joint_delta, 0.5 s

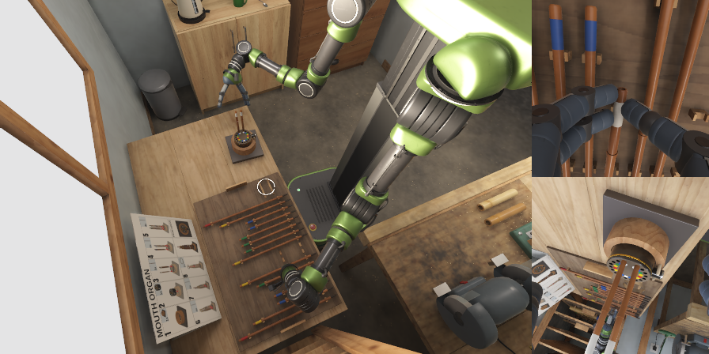R joints 49 6 91 72 -92 134, 465 -378 936, 18 65 -73, -91 -18 -38, 126, tips 0 -75 146, 12 74 147, -12 74 147. L joints 37 12 79 35 -109 65, 451 429 813, 0 2 -100, 11 -99 -2, 3, tips 0 9 144, 12 -10 147, -12 -12 146. Torso joints 693. Base. Camera 559 502 1911, -12 -43 -90, -96 28 0

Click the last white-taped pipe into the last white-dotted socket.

L482464588490500503497t500493497i500509497m500506498 B500500500
